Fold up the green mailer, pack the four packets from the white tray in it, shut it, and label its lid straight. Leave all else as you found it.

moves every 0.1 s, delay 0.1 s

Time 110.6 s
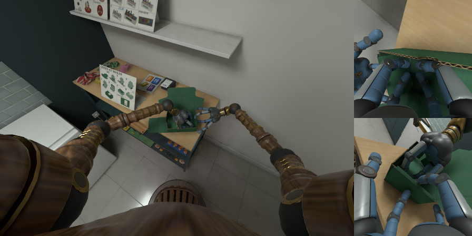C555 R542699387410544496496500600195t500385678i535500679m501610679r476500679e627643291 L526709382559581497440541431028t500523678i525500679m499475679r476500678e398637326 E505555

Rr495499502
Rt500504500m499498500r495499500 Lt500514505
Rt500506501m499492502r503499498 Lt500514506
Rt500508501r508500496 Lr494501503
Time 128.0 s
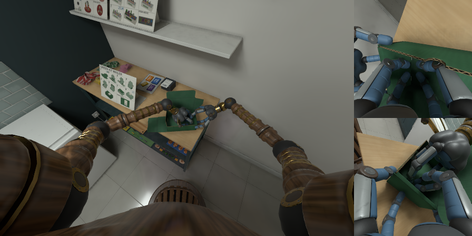C555 R537700387419558491489501599149t500429680i547500679m499597676r460494679e628636298 L524708388558581506451541423030t500525679i524500679m500475679r475500679e398638325 E505555

R495499498 L508500499
R495499498 L508500499i503500501
R495499498 L508500499
R495499498e498498505 L509501499
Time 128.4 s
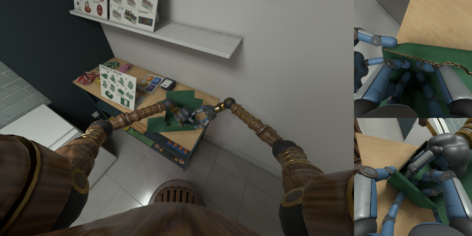C555 R536700387419558491489501599149t500429680i547500679m499597676r460494679e628636298 L528709388558581504448541425028t500524679i524501679m499476678r475500679e401638326 E505555

Rt500494498r501510500 L510501499
Rt500490497r502511499 L509502498i506496502m503496502
Rt500488497r503511499 L507502498i507495503m504494502
Rt500496499r507511498 Lt500502501i507494503m505493503r500499500
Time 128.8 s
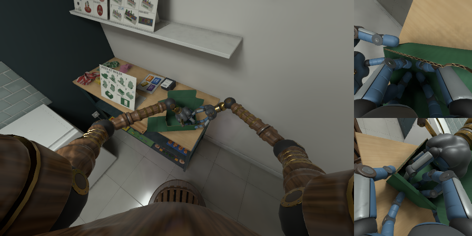C555 R537699388419558491490501599151t500426679i547500679m497597676r458495679e629635298 L530709389559581504449541425025t500524679i521504677m497479677r475500679e403638327 E505555

Rt500504501r511511497 Li508494503m506492503
Rt500504502i498500500r512510497 Li508493503m506491504
Rt500500502i492500501 Lt500503501i509492503m507491504
Rt500498501r512505498 Lm507490504
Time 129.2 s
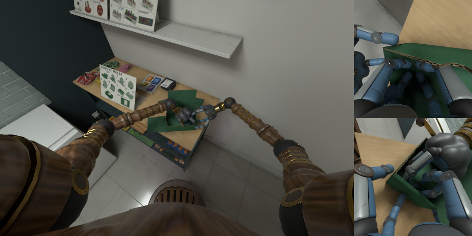C555 R537700388419558492490501600155t500422678i547500679m498596676r457502679e629635298 L530709389559581504449541424025t500523678i522503678m497479677r475500679e403638327 E505555

Ri491500500r512503498 Li509492503m507490503r500501500
Ri493500499r512501497 Lt500504501i510491503m508490503
Rr514499496 Lt500505502m508489503
Rr515498495 Li510491504m508489504
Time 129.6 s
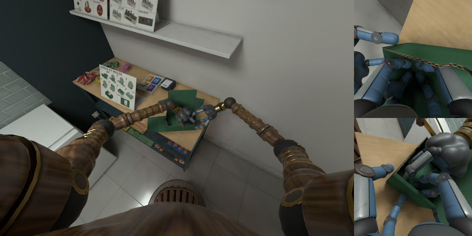C555 R537700388419559492490501600156t500420679i537500680m498596676r457502680e629635298 L530709389559581504449541424025t500523678i523502678m498478678r476499678e403638327 E505555

Li510490504m508488504r499502501
L505501498t500506503
Li510489503m508487504r498502501
Lt500507503
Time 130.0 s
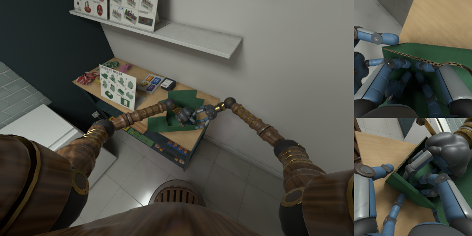C555 R537700388420559492490500600154t500420679i535500679m498594676r458500680e629635298 L530709388559581504449541424025t500523677i524502678m499478678r477499678e403638327 E505555

Lt500507504m508486504
Lr497502501
Lt500508505i511489504m508485505
R492499496500498504500 Li511489504r497502502
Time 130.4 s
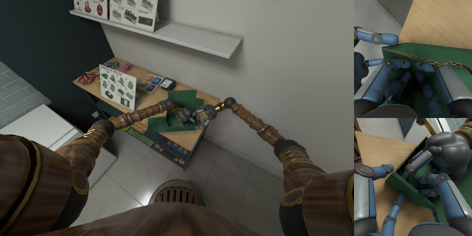C555 R537700388420559492490500600154t500420679i535500679m498594676r457500679e629635298 L530709388559581504449541424026t500523678i524501678m499477678r477500678e403638327 E505555

R493499496500498508500 Lt500510504r497502502
R493498496499499510500 L505502499i511489504r496502502
R494498497499499511500r505501499 L505503499m508485504
R493498497500499511500r508502499 Lt500511504
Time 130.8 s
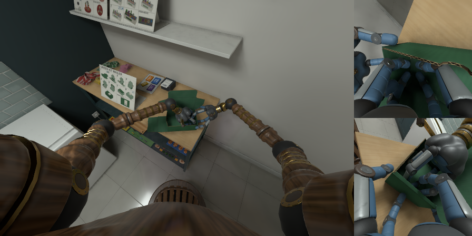C555 R538699388416554491490500599154t500420679i535500679m498593676r457499679e628637297 L530709388559581504449541424026t500523678i524501679m500477679r476500679e403638327 E505555

R493498497500499511500r512503498
R493499497500499512500m501493500r512504498 L505504498t500511504i511489503m508485505
R493499497500499512500m500493500r513506497 Lt500512504r495501501
R492499497500499510500r514507497
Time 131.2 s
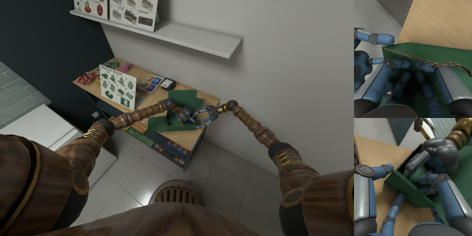C555 R539699389411544491490500599153t500420679i535500679m498593677r454498680e624640297 L530709389559581504449541425028t500523678i524500679m500476678r476500679e403638327 E505555

hold
L505504498t500513505m507485505
Lr495501502
hold
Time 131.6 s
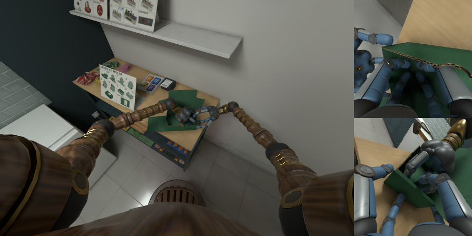C555 R540699389409539490489500599153t500420679i535500679m498593676r454499680e623641297 L530709389559581504449541425028t500523678i524500679m501476678r476500678e403638327 E505555

R490498497500500506500 Lt500513506i511488504r495501503
R492498497500500510500 Lt500514506
R492499497500500512500
R492499497500500512500
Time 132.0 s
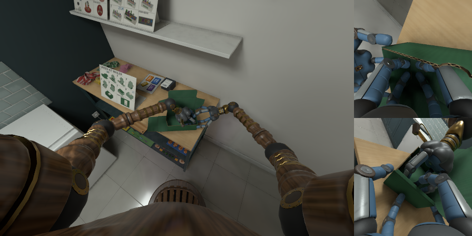C555 R540698389408537490489500599153t500420679i535500679m498593676r453499680e622642297 L530709389559581504449541425028t500523678i524500679m500476678r476500679e403638327 E505555

R491498496501500510500 Lt500515506m506485506r494502503
R490498496501500508500
Lr494502502
hold
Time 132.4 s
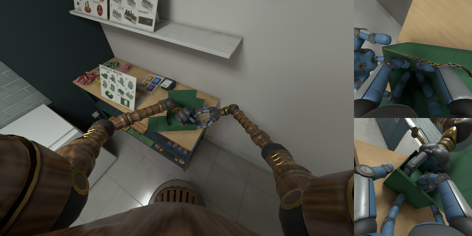C555 R541698389405529490489500599154t500420679i535500679m499594676r453499680e619644298 L530709389559581504449541425028t500524678i524500679m500476679r476500679e403638327 E505555

Ri498500500r508501499 Lm506484505
Ri493500501r512502498
Rr512503498 Li512488503
Ri493500501r512505498
Ri492500499r513506497
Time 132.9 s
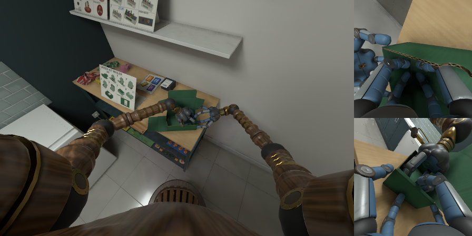C555 R541698389405528490490499599154t500420679i530500680m498594676r453498680e619644298 L530709389559581504449542425028t500524678i524500679m500476679r475500679e403638327 E505555

Ri491500498r513508497 Lt500514505
Ri490500497r513509497
Ri490500497m500492500r512510498
Lm506483505
hold
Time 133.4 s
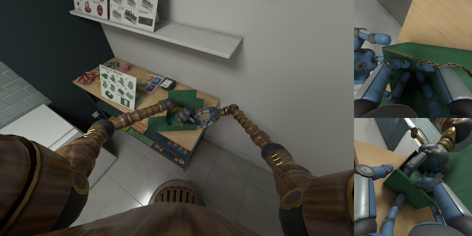C555 R541698389405528490490500599154t500420679i522500680m498594676r452499679e619644298 L530709389559581504449542425028t500524678i524500679m500476679r475500679e403638327 E505555

Li512488504m505483505
hold
L506504498500500500500
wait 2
R490500497 Li513488504
R490501497
R491503497 L505504497
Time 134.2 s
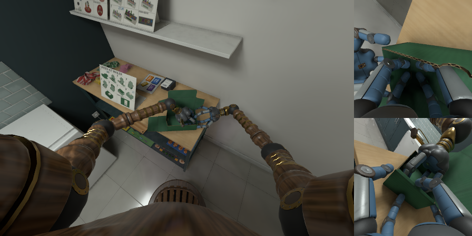C555 R541698389404528490489500599155t500420679i522500680m498595675r452500679e619644298 L530709389559581504449542425029t500524678i524500679m500475679r475500679e403638327 E505555

R491504497 L504504497
R491505497
R492505497 L504504498
R492506497e490501507 L503504498
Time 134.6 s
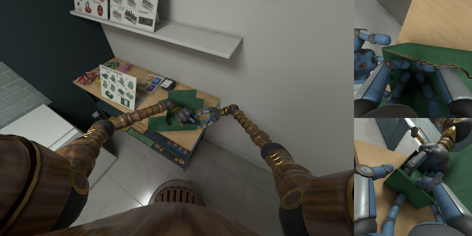C555 R541699390405528490490500599155t500420679i524500681m499595675r455500680e619644299 L530709389559581504449542425030t500524678i524498679m500474679r475499679e403638327 E505555

R493507497e490501507 Li513490504m505485505
R494507497e488504507 L503504499i513491504
R494507497500499505500e488505506 L502504499t500514505i513492504m504487505
R494507497e488505507 Li513493504m504488504r496503501
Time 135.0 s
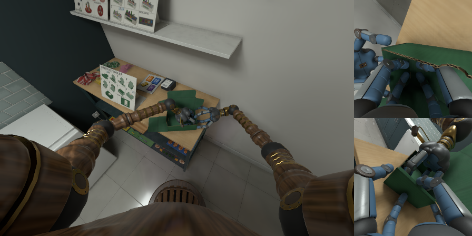C555 R541700390405528491490499600154t500420679i527500682m500594675r461503679e619643299 L530709389559581504449542425032t500524678i525497679m501473680r474500679e403638328 E505555

R495507497m499492500e488504507 L502504499i512494504
R496507496 L501504499t500513505i512495503m503489503
L500504499i512496503m503490503r497503501
R496507497 L498504498i511496503m503491503e500497502
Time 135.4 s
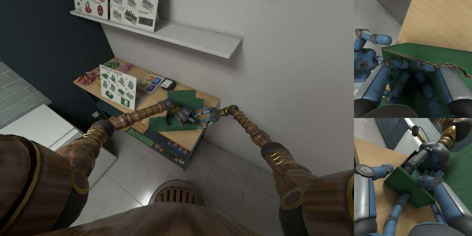C555 R542700390404528491490499600154t500420679i528500683m500594675r466505678e619643299 L529709389559580504449542425033t500524678i526496679m501471680r474500679e403638327 E505555

L498504498i510497503m502493503r497502502e500497502
R497506497 L498504499t500512505i508498503m502495502e501500501
Li507499503m501497501e502502501
Li506500503m501498501r497502502
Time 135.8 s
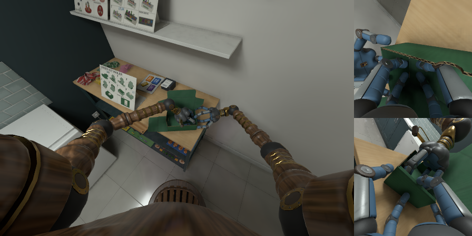C555 R542700390404527491490499599153t500420679i528499683m500593674r467505677e619644300 L529709389559580504449542425036t500524678i529496680m502469681r475500679e402638328 E505555

Li505501502m501499500
Li504502502m500501500
L497504498i503502501m500502499r497501501
R497507497 L495503498t500511505i502502501m500503499
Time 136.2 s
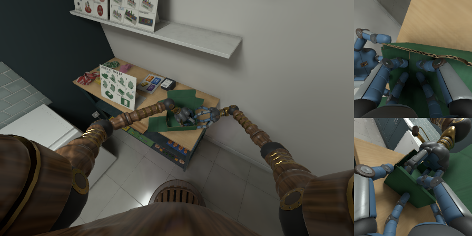C555 R542700390404527491490499599154t500420679i528499683m500593674r467505677e619644300 L529709389559580504449542425036t500525679i529498681m502469681r475501679e402637328 E505555

L493503498t500510504i501501500m499505498r498501501
R497508497 L492502498i500501500
L492502499i499501499r499500500
R497508496 L493502499t500508503i499501499m499502499
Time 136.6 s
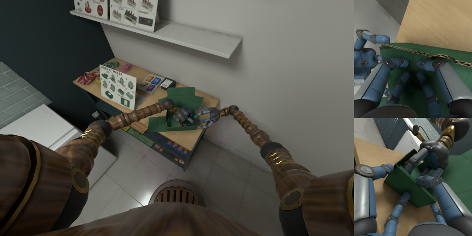C555 R542700390404527491490499600154t500420679i529499683m500593674r469506677e618644300 L526708389559580504449542425033t500527679i529499681m501474680r473501680e400638327 E505555

L493501499t500507503i498501499r501499499
L493500499
L493500499t500505502i498500500r502499499
L494500499
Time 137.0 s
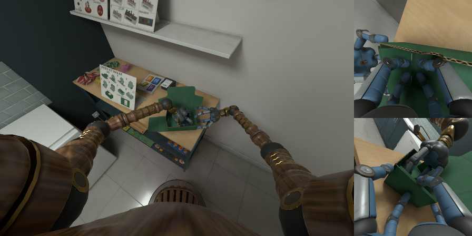C555 R542700390404527491491499600154t500420679i529499683m500593674r470506676e618644299 L524708388559581504449542425033t500528680i527501679m500475679r474501679e398638326 E505555

L495500500t500503501i498500500
L497500500t500501500
hold
Lt500499500
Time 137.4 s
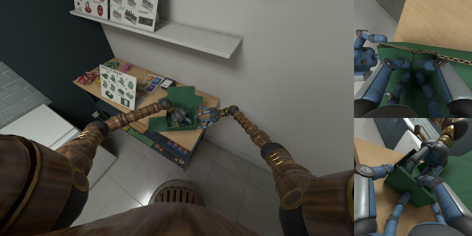C555 R542700390404526491491499600154t500420679i529499683m500593674r470506676e619644299 L523708388559581504449542425035t500529681i525500679m500475679r475500679e397637325 E505555

Lt500498500
Lt500498499
Lt500497499
L499500500t500497499
Lt500498499
L499500500
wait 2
R496505497 L501502500
R496502497 L502503500
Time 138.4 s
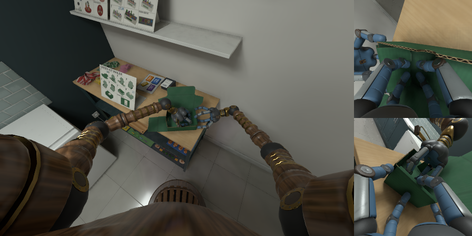C555 R542700390404526491491499600154t500420679i529499683m500593674r470506676e619644299 L522708388559581504449542425030t500525679i524501679m500475679r475500679e397637325 E505555

R496499497 L503503499i500499500
R496497496 L502503499
R497495496i488501495r498503501 L502504499
R497494497t500501499m503492500r501502500 L503505499
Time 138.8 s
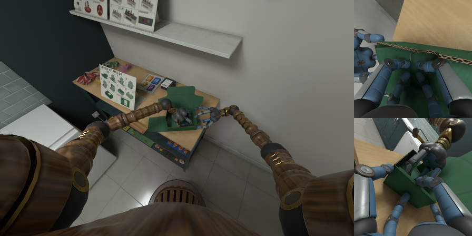C555 R542699389404525491490499600154t500420679i525499682m497593674r466506677e618644298 L523709388559581504449541425028t500523678i524500679m500475679r476500678e398638324 E505555

R496495497i492500497r504502499 Lt500503502i501499499r499500501
Ri495500498 Lt500505503
Li501500500r497501502
Lt500506503
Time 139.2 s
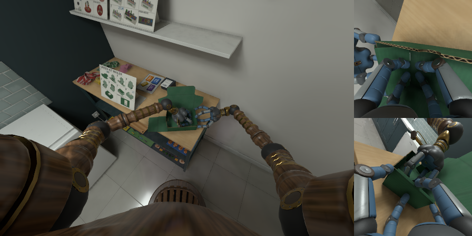C555 R542697389404525491490500600152t500421678i520500680m496593673r465508677e619644298 L523709388559581504449541425026t500521677i525499678m500476679r477500678e398638325 E505555

Rt500486499i507500500m500503501r492500499 Lt500507504
Rt500487500m500498503r493500499 Lt500508504r496501502
Rt500488500i507500500m500495504r493500499
Rt500493501i507500500m502494504r495500501 Lt500509504r496501502
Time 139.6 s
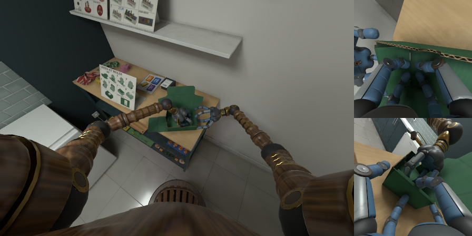C555 R542697389403525491490499600166t500409678i525500680m494594675r460508676e619644298 L524709389559581504449541425026t500522678i525500678m500476679r477500678e398638325 E505555

Rt500494501i507500500m504495504r498500501 Lr495501502
Rt500494500i507500499m506498503 Lt500510504m500499500
R496500497t500493500i508500501m507502502 Li501500501
Rt500492499i510500501m507507500r501500500 Lt500511504r494500502
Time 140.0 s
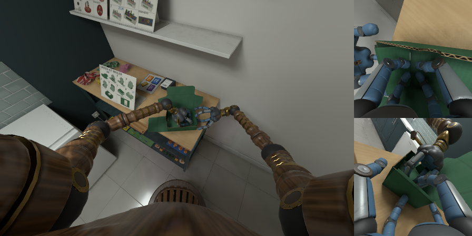C555 R542697389403524492491499600174t500400679i533500679m495594678r457508677e619644297 L523709389559581504449541425027t500522678i524500678m500476678r477501678e398638325 E505555

Rt500493499i511500501m507513497 Lt500511505
Rt500492499i508500501m505516496 Lt500511505i501500501
Rt500493499m501516495 Lt500512505r494500503
Rt500494499m495512496 Lt500512505
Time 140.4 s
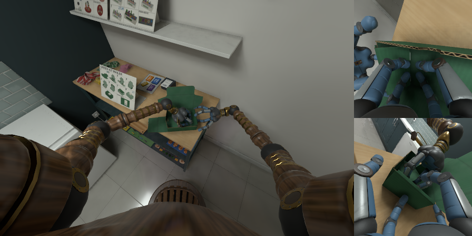C555 R541697389403524491490499599195t500390677i544500681m502608675r458508677e619644298 L524709389559581504449541425028t500523678i524500679m500475679r476500678e398638325 E505555

Rt500497499m495503500r500500501
R499500499500500499500m496497502 Lt500512506r494500503
R497499499500501495500m499494502r500499501 Lt500513506
R496499500500501491500m499496502r499499501
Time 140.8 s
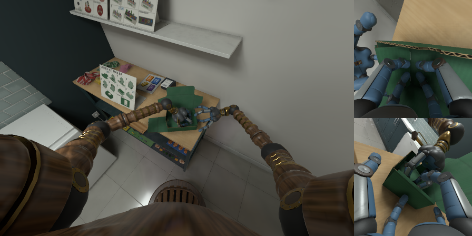C555 R541697389404526490490499599195t500386676i545500681m496613674r458508677e619644298 L524709389559581504449541425028t500523678i524500679m500475679r476500679e398638325 E505555

R496499501500501489500r498499501
R496499501501502489500 Lt500514505r494500502
R496499500501501490500m501499501e511489502 Li502499500
R496499499501500490500t500502501i501500499m502499502r500497500
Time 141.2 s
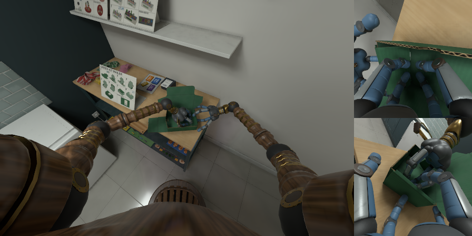C555 R540698390409541493492500600195t500385676i545500681m496611675r457507678e624642296 L524709389559581504449541425029t500523678i524501679m500475679r475500679e398638325 E505555

R496499500501500489500t500503501i502500498m503497503r501495500
R496500500501500490500t500503502m503497503r501495501 Lt500515506
Rt500502501m502499502r501496501
R499499499500500498500m502500502
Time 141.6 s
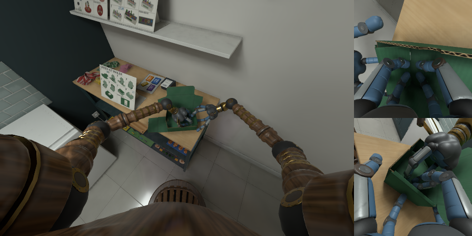C555 R538698390416554493492500600195t500388678i546500679m498609678r457502679e628637298 L524709389559581504449541425029t500524678i525500679m500475678r475500679e398638325 E505555

Rm503499502 Li501499501
R499499499500500500500m504499501
Rm504498501
Rt500513502m502501499
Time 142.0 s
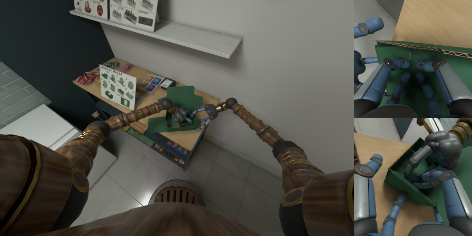C555 R538698390417555493492501600195t500389678i547500679m500610679r458501679e628636298 L524709389559581504449541425029t500524678i525500679m500475679r475500679e398638325 E505555

Rm500497500
Rt500512502m500495501
Rt500512501m500496501 Lr495500502
Rt500512500
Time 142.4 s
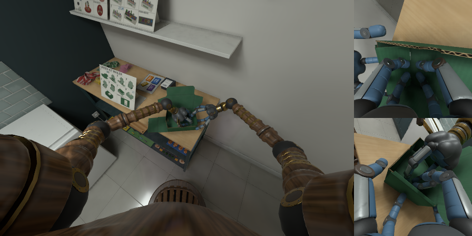C555 R538698390416554493492501600184t500403680i547500679m500607679r458501679e628637297 L524709389559581504449541425029t500524678i525500679m500475679r475500679e398638325 E505555

Rt500511499
Rt500510498m500498500
Rt500512498 Li500499500
Rt500514497m500498500 Lr496500502
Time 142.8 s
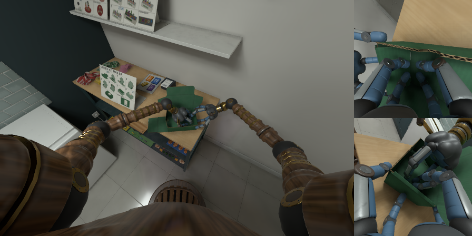C555 R538698390416554493493501600173t500414679i547500679m499607679r458501679e628637297 L524709389559581504449541425029t500524678i525500679m500475679r475500679e398638325 E505555

Rt500516497m501498500
Rt500513498
Rt500509500m500498500 Lt500515505
hold
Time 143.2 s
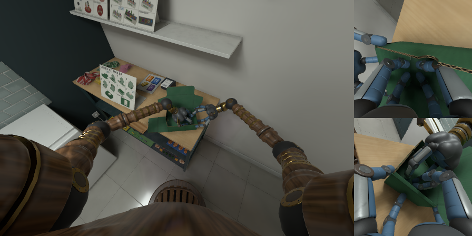C555 R538698390416554493492501600161t500424677i547500679m499605679r458501679e628637297 L524709389559581505449542425029t500524678i525500679m500475679r475500679e398638325 E505555

Rt500494503m501491502
Rt500495503m502488503
Rt500495503
Rt500498502
